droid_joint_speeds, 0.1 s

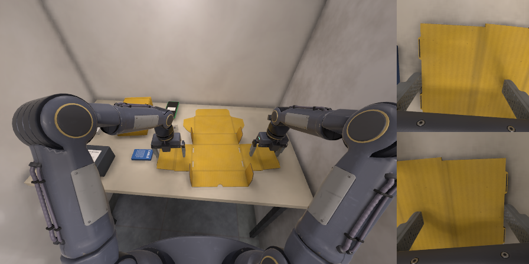R joints 7 32 -3 92 -20 55 1, 495 -301 27, 0 3 -100, 1 -100 -3, 110. L joints -13 38 -1 94 -21 53 27, 490 126 26, 0 -3 -100, 2 -100 3, 110. Torso joints 435. Base. Head 0 46. Camera 54 -1 630, 69 0 -72, 0 -100 0

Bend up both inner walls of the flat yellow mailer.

[-0.09, -0.08, 0.02, -0.05, 0.01, 0.16, 0.06, 0.00, -0.08, -0.07, 0.02, -0.07, 0.03, 0.16, 0.04, 0.00, 0.000, 0.000, 0.000, 0.00, 0.00, 0.00]
